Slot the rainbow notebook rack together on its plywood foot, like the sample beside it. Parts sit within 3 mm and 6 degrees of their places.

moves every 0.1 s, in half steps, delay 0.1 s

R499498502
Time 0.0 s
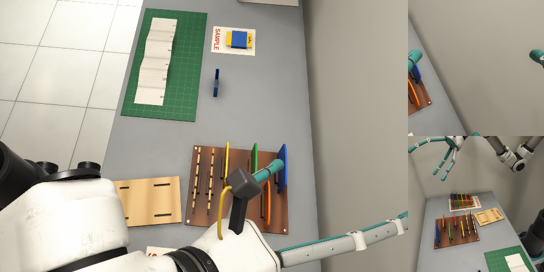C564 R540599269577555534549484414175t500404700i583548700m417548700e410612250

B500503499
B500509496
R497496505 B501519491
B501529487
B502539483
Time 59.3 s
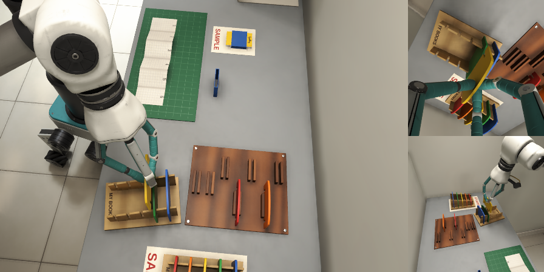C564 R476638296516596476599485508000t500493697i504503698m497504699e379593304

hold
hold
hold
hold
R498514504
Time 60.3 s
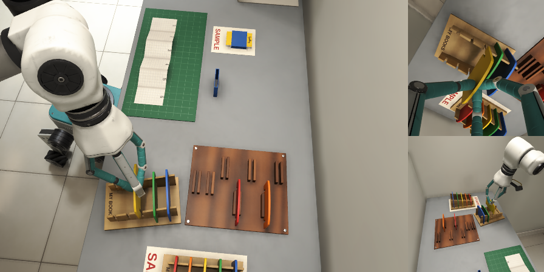C564 R472645294516596476599486509000t500493697i504503698m497504699e371592304

R499526503
R499524503
R499524503
R498526504
hold
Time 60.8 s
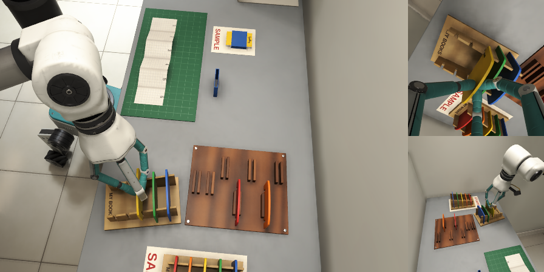C564 R472651294516596476599486509000t500494697i504504698m497504699e370594305

hold
hold
hold
R498508504497500499500
R498512504496500498500
R498520504496500498500
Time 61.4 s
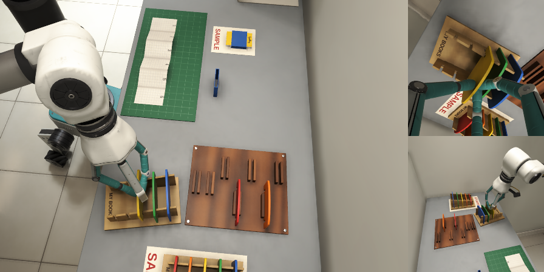C564 R472653294516596476599486509000t500494697i504504698m497504699e370594306

R498522504
R498524504
R498524504
R497524502
R498524501
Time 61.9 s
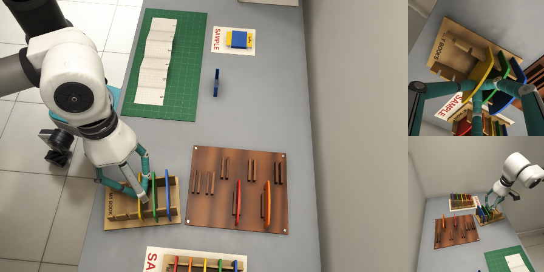C564 R472657294517595474598485509000t500494697i504504698m497504699e369595307

R498518501
hold
R498506504
hold
hold
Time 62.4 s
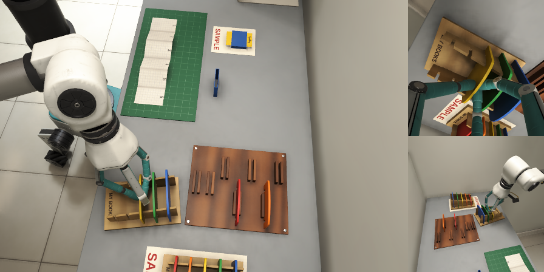C564 R472659294517595474598485509000t500494697i504504698m497504699e369596308

R498502504t500520492i474484486m525484486
R498500504t500500501i500500501m500500501
Rt500499500i501500500m499500500
Rt500499500i501500500m499500500
R499496503t500499499i501500499m499500499
R502492503t500498499i501500499m499500499
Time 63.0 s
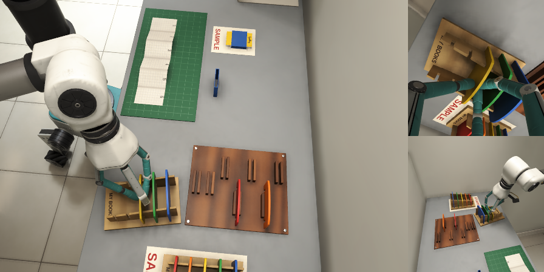C564 R472660294517595474598485509004t500491697i506506699m495506700e368596308

hold
hold
hold
hold
R501470502
R507444503500502500500t500496501i505503501m495502500
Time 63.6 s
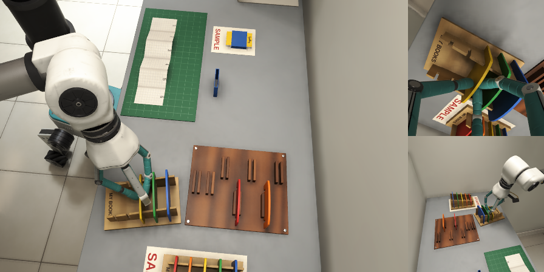C564 R472659294517595475598485509006t500489696i507506698m494506699e369596308

R529428500499504498500t500494502i507503501m492503500
R555432500500506500500t500493502
R591454501500508500500t500496502i504501501m495501501
R617474500502510499500t500499501
R634488501502510499500t500501501
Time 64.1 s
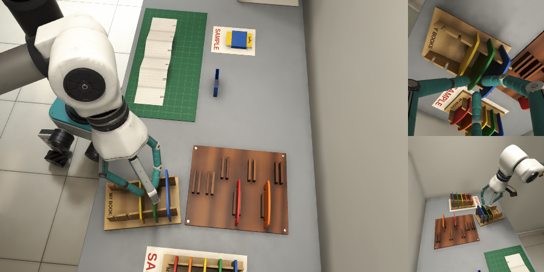C564 R479649294517595474599484507021t500482699i513509699m486509699e378596307

R642492499501510497500i501500500
R645494499501508497500
R645496499501508497500
R643496500501508497500
R642496499501510497500
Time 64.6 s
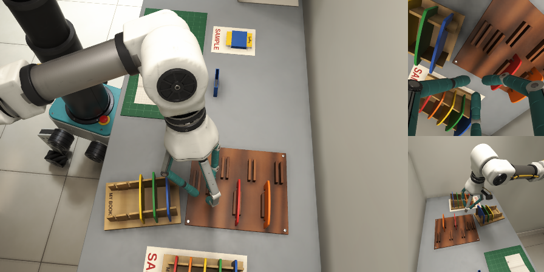C564 R507648293515595474599484500022t500483700i515509699m485509700e406596314

R638500499501510497500
R629508500501510497500
R601526501
R568542501499506498500
R534538502
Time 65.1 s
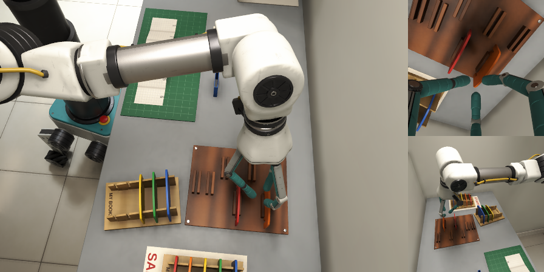C564 R534649292514596475598484493022t500483700i515509699m485509700e433588324

hold
hold
hold
hold
hold
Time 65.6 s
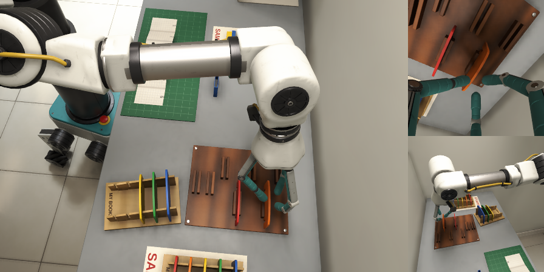C564 R539654292514595474598483492022t500483700i515509699m485509700e438586328

R498512501
R498526501501500497500
R497536502
R495538503t500503500i498499500m503498500
R495528503500500500500t500505500i496497500m505497500
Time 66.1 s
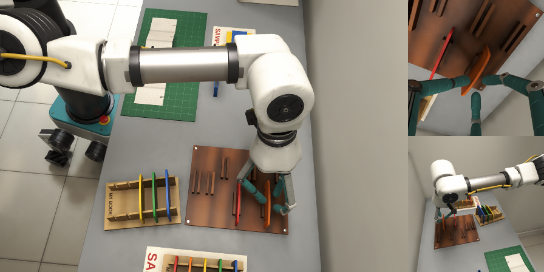C564 R539659292515595474598482491022t500483700i515509699m485509700e438587328

Rt500505500m505497500
R499504503t500505500i496497500m505497500
Rt500505500i496498500m505497500
Rt500505500i496498500m505497500
Rt500501500i495498500m505497500
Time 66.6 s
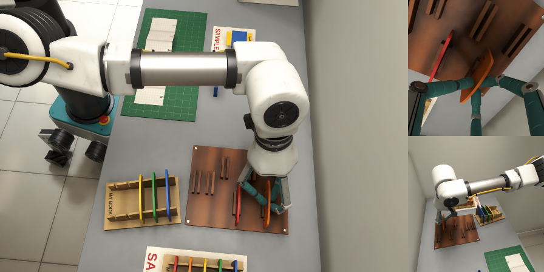C564 R539662292515595474598482491007t500490700i509505700m492505700e438587329

Rt500503499i498499499m503498499
Rt500518492i481488490m520487489
Rt500534483i465478477m537477475
Rt500543476i454471466m547470464
Ri454472467
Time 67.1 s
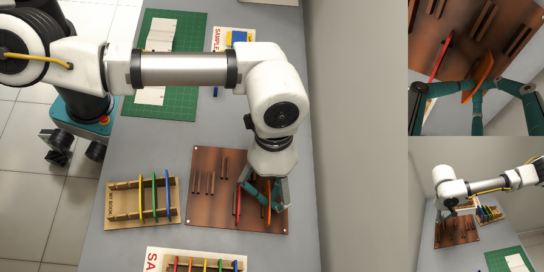C564 R538662292515595474598483491000t500494698i505504698m497504699e438587329

Rt500539479m546470465
hold
hold
R498476504
R495454503
R482430502499498498500
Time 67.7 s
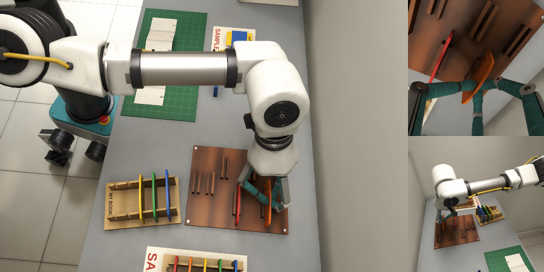C564 R538661292515596474598483491000t500495697i504505698m498505698e438587329

R466416503500496500500
R443408504500494500500e446508449
R423406502500494500500e430512443
R401424502500492500500
R383446504500492500500
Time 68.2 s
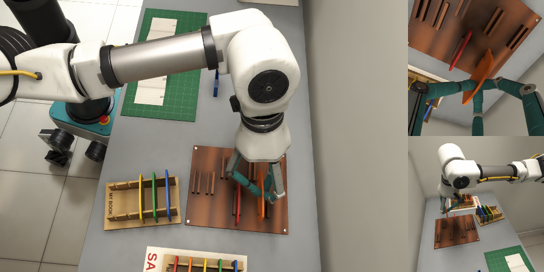C564 R530644292516595474598482494000t500495697i504505698m498505698e429589322

R370470505501490502500
R363484505499490503500
R360492505499490503500
R357496504499492503500
R357496504501492502500
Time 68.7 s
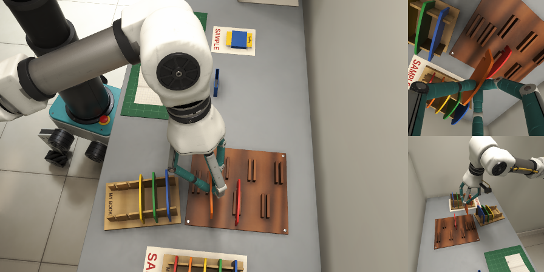C564 R504640293518595475598482501000t500495697i504505698m498505698e406595312

R356496505501492502500
R357496504500490500500
R360498505500490500500
R375502505
R395506506501494502500
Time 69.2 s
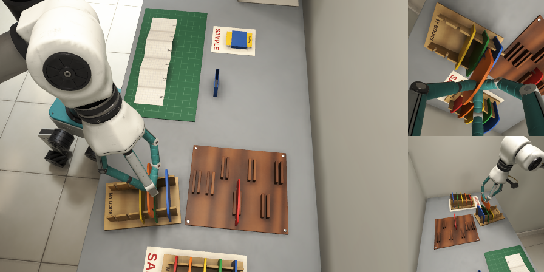C564 R476640293520595477598481507000t500495697i504505698m498505698e376595306

R429506505
hold
hold
hold
hold
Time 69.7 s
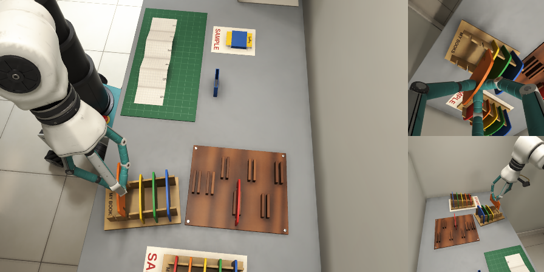C564 R465641293520595478598482509000t500495697i504505698m498505698e361591304

hold
hold
R499510503499502503500
R500520504499504506500
R500532504
R500534504
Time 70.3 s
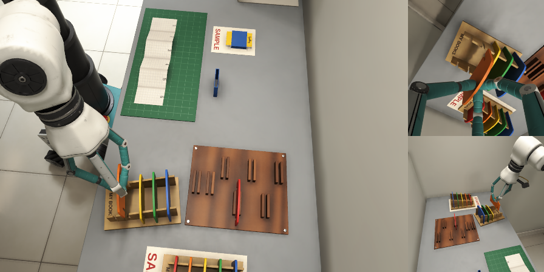C564 R464643293518596477598484508000t500495697i504505698m498505698e362591304

R499538503
R497536502
R498534504
R498528504
R499524503
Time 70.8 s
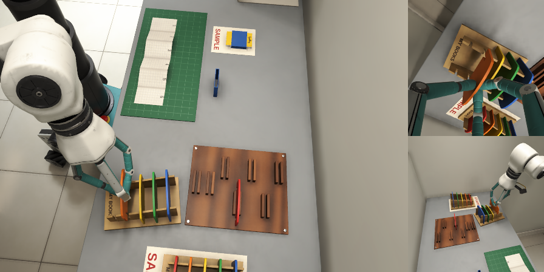C564 R464650293517596477599485507000t500495697i504505698m498505698e362593306

R499522503
R498522501
R497524502
R499518503
hold
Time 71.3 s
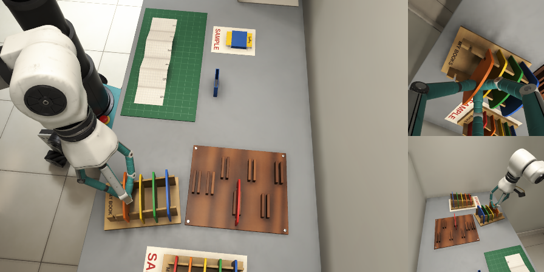C564 R464655293517596477599484507000t500495697i504505698m498505698e362595308

R499504503
hold
hold
R497506502
R498510501501500497500
R498516501
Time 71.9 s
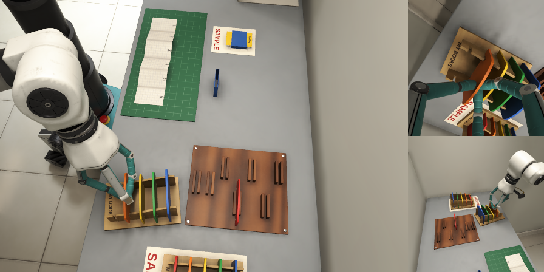C564 R465656293517596477599484507000t500495697i504505698m498505698e362595308

R498518501
R498520504
R498522504
R499520503
R499520503
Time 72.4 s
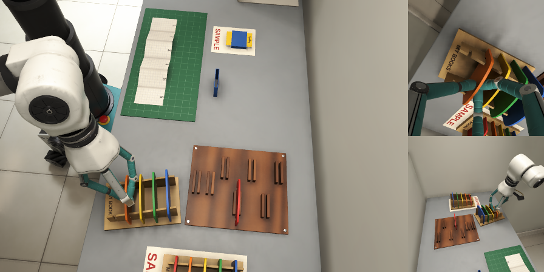C564 R464660293518596477598483507000t500495697i504505698m498505698e360596309

hold
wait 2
Rt500529486i464477478m536476476
Rt500510496i487492494m513491494
Rt500499500i500500501m499500500
R499500503t500499500i501500500m499500500
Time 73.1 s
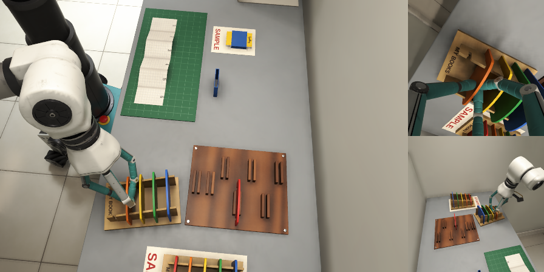C564 R465662293518596477598483507000t500494697i505505698m497506699e360596310

R499498503t500499500i501500500m499500500
R501494502t500498499i501500499m499500499
R501492502t500498499i502500499m498500499
Rt500498499
Rt500499500
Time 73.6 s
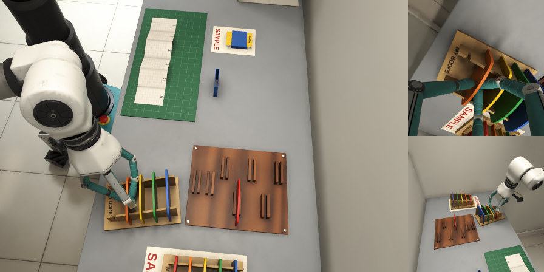C564 R465662293518596477598483507006t500490697i507507698m494507698e361596310

R499496503m499501500
Rt500499502i502500501m496501501
Rt500498502i503500501m495500501
R499482503t500497502
R499456503i502500501
R508432502497502499500t500495501i504502501m496501500
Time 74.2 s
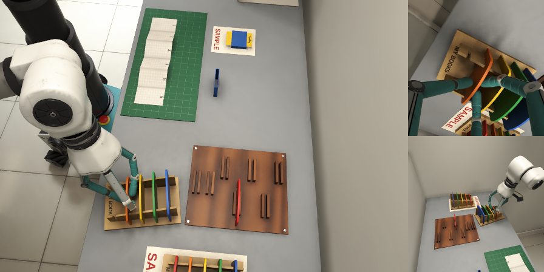C564 R465660293518596477598483507013t500487699i511507699m489507699e361596309

R525422503497506499500
R553430504497508499500t500497500
R586452504497508499500
R613474505497508499500i501500500
R629488505496510498500
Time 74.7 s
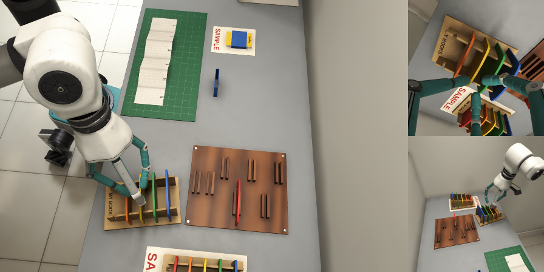C564 R474648293517595475598483504021t500483699i514508700m485508699e369596308

R635492506496510498500
R637494506498510497500
R636494505498508497500
R638496503498508497500
R632502505495508496500
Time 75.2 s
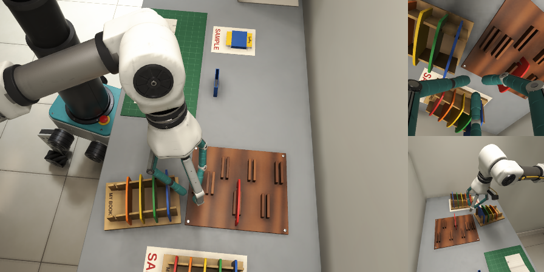C564 R501648293517595473598482497021t500483699i515508700m485508699e397599313

R622510504495510496500
R599528505495508496500
R567548504496506498500
R537552502498504497500
R516536502
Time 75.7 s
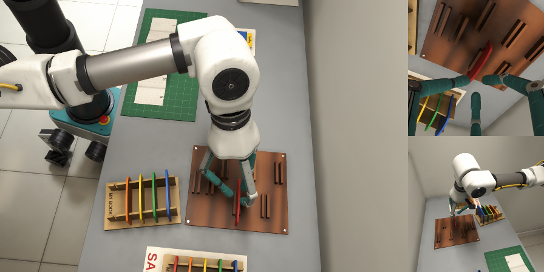C564 R522653294516594470598481492021t500483699i515508700m485508699e419596321

hold
hold
hold
hold
hold
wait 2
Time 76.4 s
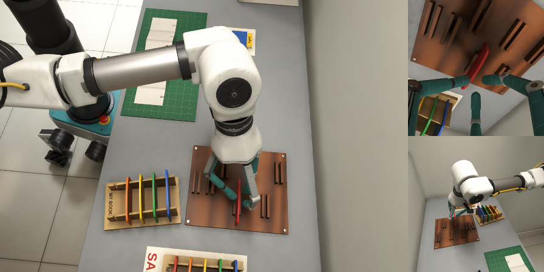C564 R523656293517594469598480492021t500483699i515508700m485508699e420597323

R497496502
hold
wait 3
R498512501
R498526501
R497538502
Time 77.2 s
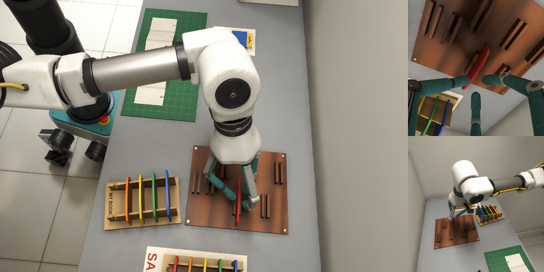C564 R523657293517594469598480492021t500483699i515508700m485508699e420597323

R497538502t500503500i497499500m502499500
R497528502t500505500i495498500m504498500
hold
Rt500505500i496497500m504498500
R498500504t500505500i496497500m504498500
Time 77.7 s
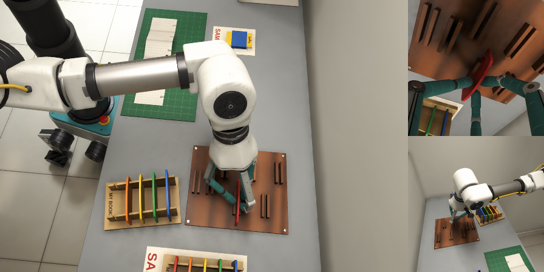C564 R523664293517594469598480492012t500488699i510506700m489506699e419598324

Rt500505500i496497500m504498500
Rt500499500i495497500m504497500
Rt500499500i500500499m504497500
Rm504497500
Rm505497500
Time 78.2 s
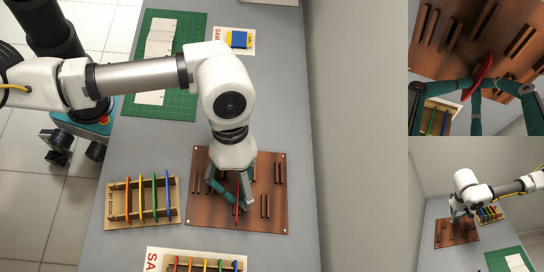C564 R523664293517594469598480492005t500489700i506504699m494504700e419598325

Rt500516494i480488492m518489491
Rt500532485i461477478m535479477
Rt500542476i450471464m547472463
Rt500540478i452472465
hold
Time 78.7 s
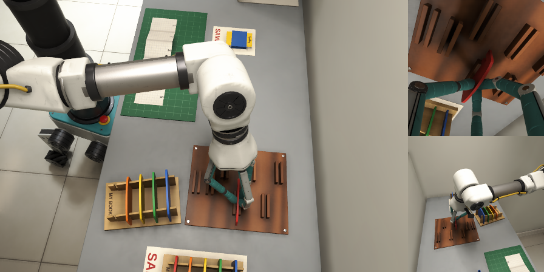C564 R523664293517594469598480492000t500493697i504503698m498503699e419598325

R499484503
R498464504
R489438502498500501500
R477418501499498503500
R457406499499494503500e469486460
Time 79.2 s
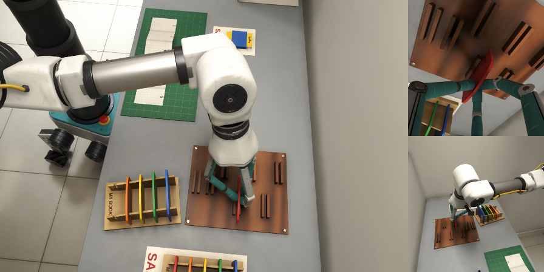C564 R522658293517594469598480492000t500494697i504503698m498504699e419598324

R435402499500492504500
R410414501500490504500
R388436501500490504500
R372460502500490504500
R361478499500490504500
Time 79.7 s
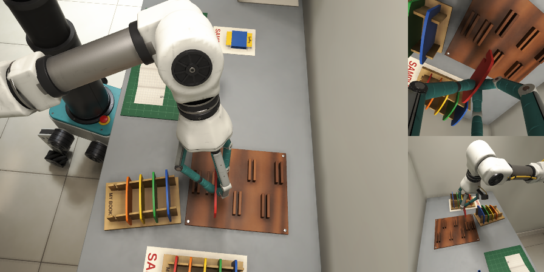C564 R507642293517594470598482498000t500494697i504503698m498504699e408597315

R355490501502490506500
R352494500502490506500
R354496502502490506500
R352496500500488504500
R362500501500490504500
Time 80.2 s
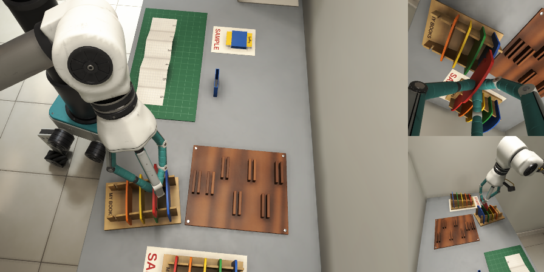C564 R478641293516595472599484504000t500494697i504503698m498504699e382597308

R377506501500490504500
R408508502
R444504503
hold
hold
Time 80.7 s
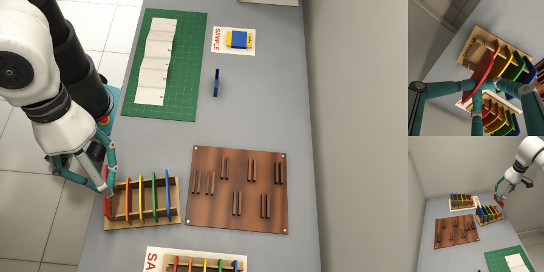C564 R458642293516595473599486510000t500494697i504503698m498504699e358591305

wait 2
R499498503
hold
R499500503
R499500503
R499500503
hold
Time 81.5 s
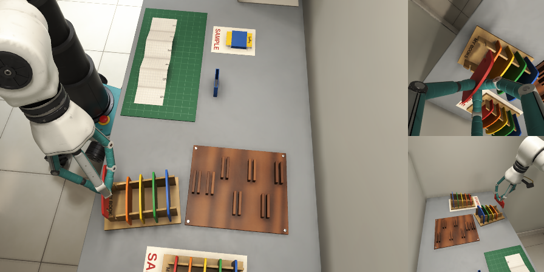C564 R458642293516595473599486509000t500494697i504503698m498504699e357590305

hold
hold
R498512504499500498500
R498526504500500496500
R498538504
R498542504500500496500
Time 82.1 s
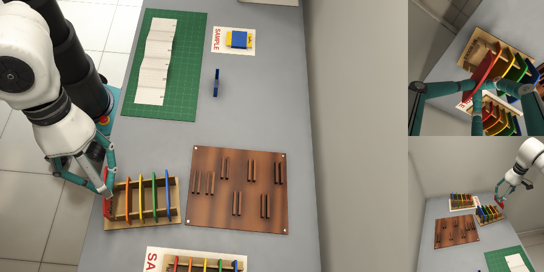C564 R458645293516595473599486509000t500494697i504503698m498504699e357591305

R499542503
R499542503
R498538501
R499532503
R498530504
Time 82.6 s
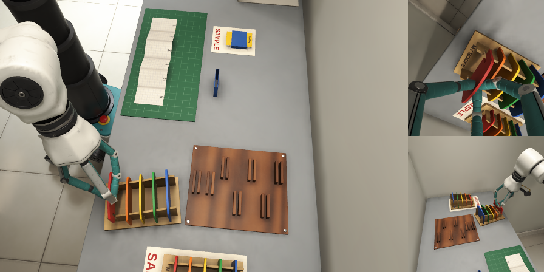C564 R458654293518595473598484509000t500494697i504503698m498504699e354593308

R498524504
R498518504
hold
hold
hold
